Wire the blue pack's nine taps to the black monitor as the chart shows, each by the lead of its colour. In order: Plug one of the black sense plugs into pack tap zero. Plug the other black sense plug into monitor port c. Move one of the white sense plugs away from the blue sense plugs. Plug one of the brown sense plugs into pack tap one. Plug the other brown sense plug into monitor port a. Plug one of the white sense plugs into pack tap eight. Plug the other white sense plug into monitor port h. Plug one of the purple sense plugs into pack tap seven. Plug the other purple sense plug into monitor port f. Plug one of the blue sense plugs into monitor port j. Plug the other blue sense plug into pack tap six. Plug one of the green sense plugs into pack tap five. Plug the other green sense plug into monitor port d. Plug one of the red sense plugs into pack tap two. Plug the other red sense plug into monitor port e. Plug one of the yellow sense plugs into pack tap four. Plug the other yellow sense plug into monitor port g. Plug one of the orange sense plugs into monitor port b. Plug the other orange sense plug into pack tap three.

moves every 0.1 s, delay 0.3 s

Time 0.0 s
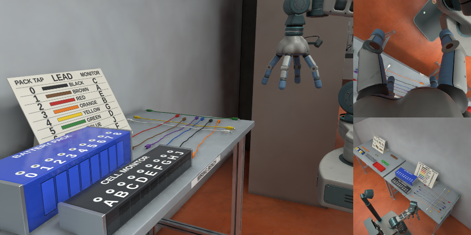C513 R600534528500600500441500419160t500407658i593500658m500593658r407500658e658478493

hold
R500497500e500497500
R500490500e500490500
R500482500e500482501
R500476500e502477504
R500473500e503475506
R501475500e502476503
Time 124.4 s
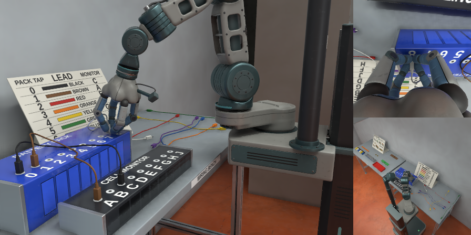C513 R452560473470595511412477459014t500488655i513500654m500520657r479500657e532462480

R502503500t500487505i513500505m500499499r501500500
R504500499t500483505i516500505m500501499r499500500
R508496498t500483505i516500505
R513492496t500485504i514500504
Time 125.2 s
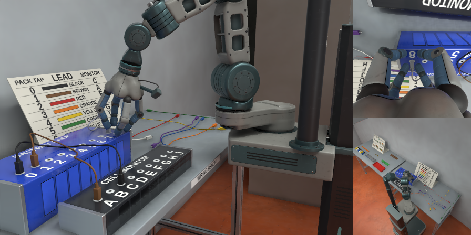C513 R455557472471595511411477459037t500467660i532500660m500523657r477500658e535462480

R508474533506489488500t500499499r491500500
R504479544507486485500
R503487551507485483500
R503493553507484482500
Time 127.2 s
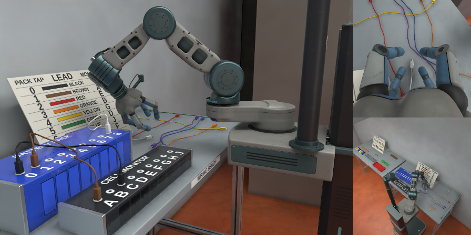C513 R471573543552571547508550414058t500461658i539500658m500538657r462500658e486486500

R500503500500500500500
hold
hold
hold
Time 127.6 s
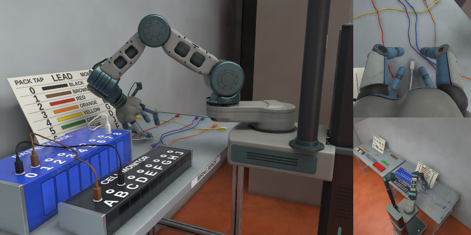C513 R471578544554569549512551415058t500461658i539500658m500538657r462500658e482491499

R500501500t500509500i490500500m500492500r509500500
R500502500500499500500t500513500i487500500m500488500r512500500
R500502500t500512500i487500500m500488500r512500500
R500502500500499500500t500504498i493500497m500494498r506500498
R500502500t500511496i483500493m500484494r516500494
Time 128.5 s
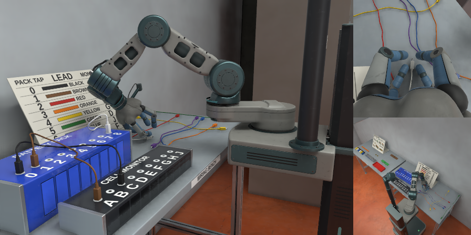C513 R471579544553569549513551415031t500475656i524500656m500525656r475500656e482492499

R500509500
R500510500
R500510500t500502501i501500502m500500502r500500502
R500507500i497500501
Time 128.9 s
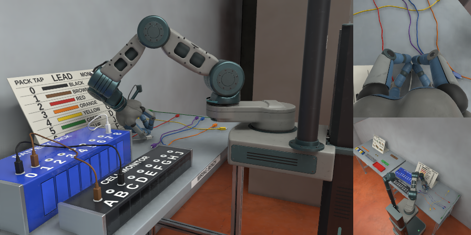C513 R471581543553569550514551415010t500484653i511500652m500513652r488500652e481492499

R500505500t500505500
Rt500505500i496500500m500503501r497500501
Rt500504500i496500500
Rt500505500i495500500
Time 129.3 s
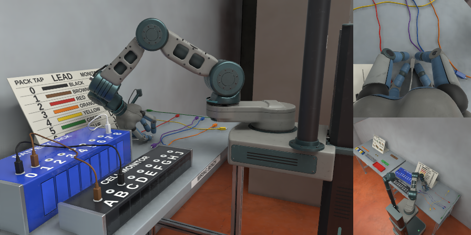C513 R471585543553569550514551415022t500479657i522500657m500520657r480500657e480494499

Rt500505500i496500500m500503501r497500501
Rt500505500i495500500
Rt500505500i495500500
R500502501t500505500i495500500
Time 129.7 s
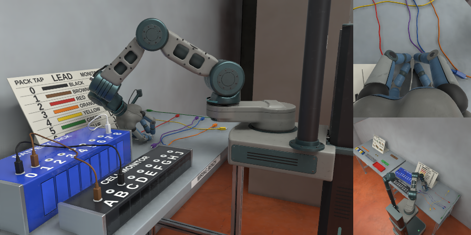C513 R471585543553569550513551415016t500484657i517500657m500520656r481500656e480494499

Rt500505500i495500500
Rt500505500i494500500
Ri493500499
Rt500505497i493500496m500498499r502500499
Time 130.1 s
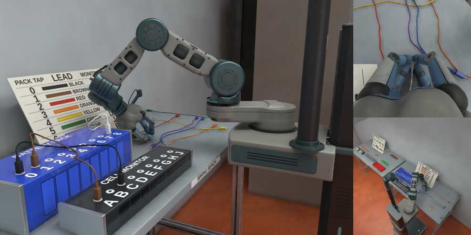C513 R471585543553569550514551415011t500490658i513500658m500520656r481500656e480494499

Rt500512492i483500489m500488494r512500494
Rt500519487i472500480m500477487r523500487
R500501501t500523484i466500474m500471482r530500481
R500498501i467500475
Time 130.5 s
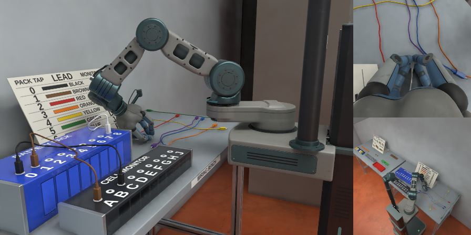C513 R471585543553569550514551415009t500491659i511500660m500520656r481500656e480494499

R500494500r528500482
R500490500
R500487500
R500485500
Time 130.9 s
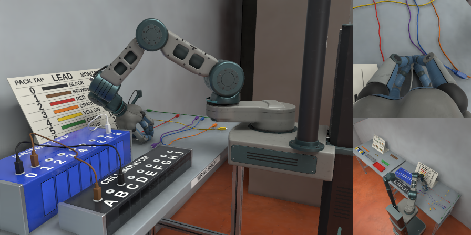C513 R471585544553569550514551415004t500494657i510500658m500517655r483500655e480494499

R500485500
R501490500
hold
R500500500
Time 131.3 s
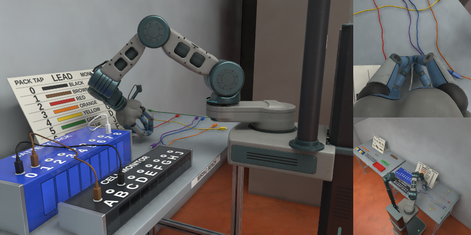C513 R470580543553569550514551415004t500494657i510500658m500517655r483500655e482491499

hold
hold
hold
hold
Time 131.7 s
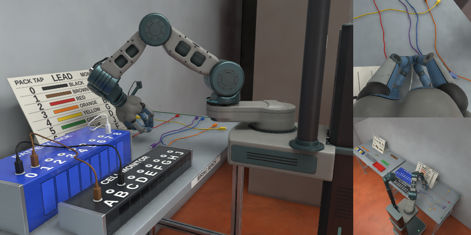C513 R471577544553569550514551415004t500494657i510500658m500517655r483500655e482491499

Re502500504
R500497499
R501493498500500501500
R503486492500501503500
R505476485501503506500
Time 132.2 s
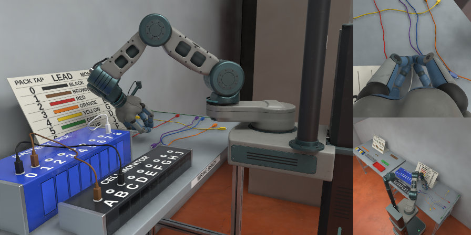C513 R471577543553569550514551415004t500494657i510500658m500517655r483500655e482491499

R507468477502506510500
R508464468503509514500
R510465461503511516500
R511467457503512517500
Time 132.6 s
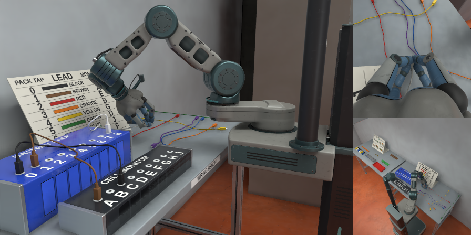C513 R472569539549572549508552415004t500494657i510500658m500517655r483500655e487485498

R512471454503512518500
R513473452503512519500
R514475451503512519500
R514476451502512519500e540488483
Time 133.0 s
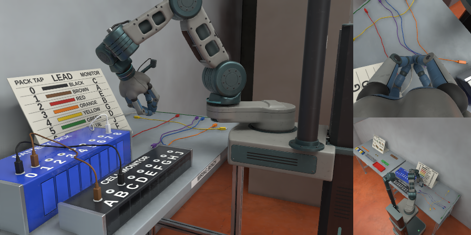C513 R475555522537581546481555419004t500494657i510500658m500517655r483500655e503471493

R514476450502512519500e537491484
R515476450501511519500e533494486
R515477451501511520500
R515479451501511520500
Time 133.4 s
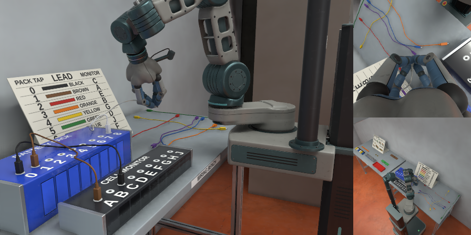C513 R481544501520588544452548426004t500494657i510500658m500517655r483500655e523464487

R514482449501511521500
R512485449500512522500
R509494453500512523500
R504506459501512523500
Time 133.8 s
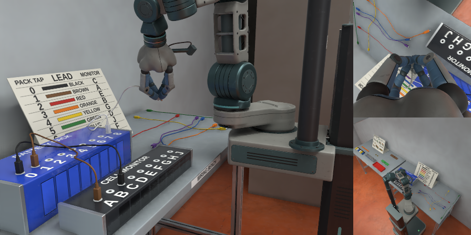C513 R486535479500590544429530437004t500494657i510500658m500517655r483500655e536462481

R500519469501511522500
R499530479499509522500
R502538489497506521500
R505542496495504521500
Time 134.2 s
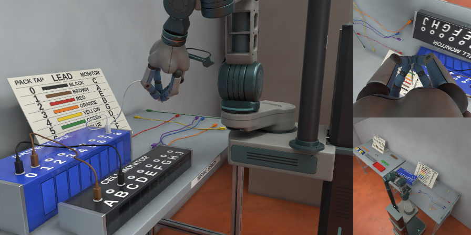C513 R489534460477585547413504451004t500494657i510500658m500517655r483500655e543462472

R506536500494501516500
R505523501495499509500
R503512501496499505500
R501509499496499503500e490500509
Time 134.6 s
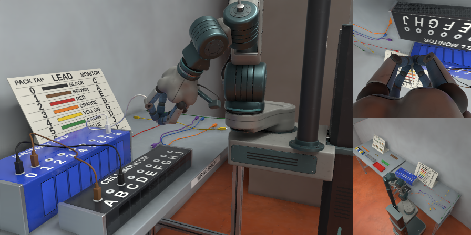C513 R489550455456576547412475459004t500494657i510500658m500517655r483500655e546462468

R502509500497499503500e479501514
R502510504497499504500e483502511
R503510504497499504500e493501505
R505511501497499504500e496501502
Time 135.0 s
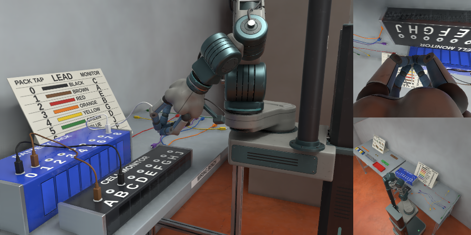C513 R490556455449575542415465460004t500494657i510500658m500517655r483500655e546462469

R505515502496498504500e496503502
R504516504496498504500e497505503
R504511503497498503500e499504503
R503506501e500501502
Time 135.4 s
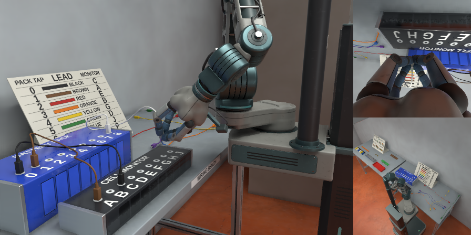C513 R492560456443573538419458460004t500494657i510500658m500517655r483500655e542462472

R501503501499499500500e500500502
R500501500e500499501
Re499501501
hold
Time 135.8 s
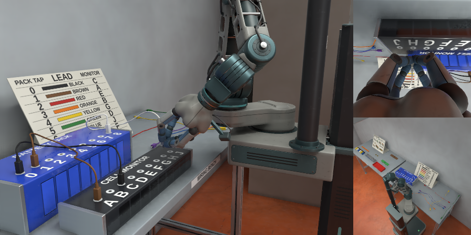C513 R493565457440572535421453460004t500494657i510500658m500517655r483500655e541464472

hold
hold
R500501500
R500503501499500499500
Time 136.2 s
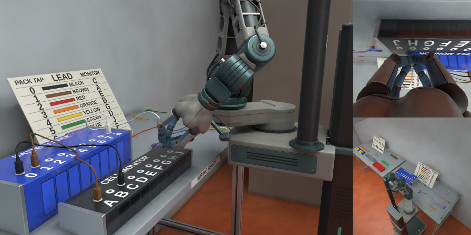C513 R493565457439572534421453460004t500494657i510500658m500517655r483500655e541464472

R500505501
R500505501499500498500
R500505500499500498500
R499505500
R500506500500500499500
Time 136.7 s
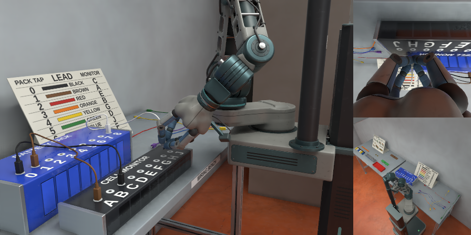C513 R493566457440573533421453460004t500494657i510500658m500517655r483500655e541464473

R500506500
R500505500e499504499
R500504501e499504500
R500503501e499503501
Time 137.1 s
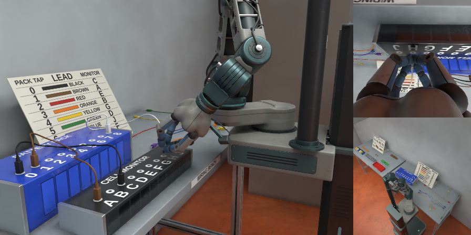C513 R493569457442574533420455460004t500494657i510500658m500517655r483500655e540464472

R500502500e499503501
R500502500499500499500e498503503
R500503501498500497500e497499508
R500503501497500494500e494497513
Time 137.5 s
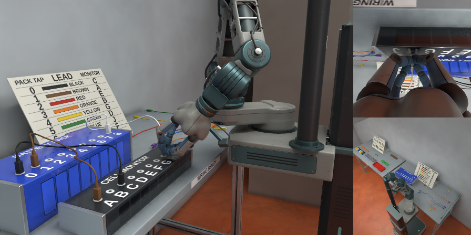C513 R493571457442574533420455460004t500494657i510500658m500517655r483500655e540465471

R500503501496500491500
R499504501495500488500e489498527
R500500500500500500500e500501501
Re504501488
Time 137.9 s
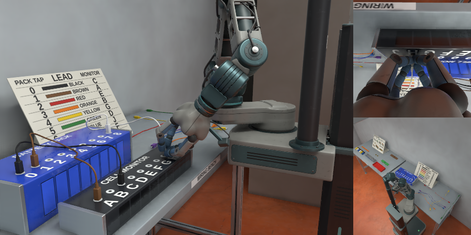C513 R493571457445577531418457462004t500494656i510500658m500517655r483500655e539465474

hold
Rm500472482
R500499501
hold
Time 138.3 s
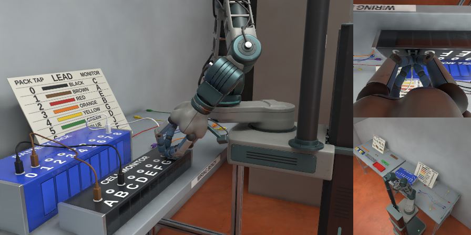C513 R493572456447580530417459462004t500494656i510500658m500517655r483500655e538465477

hold
R501500500
R501501500500500498500
R501502500497500493500
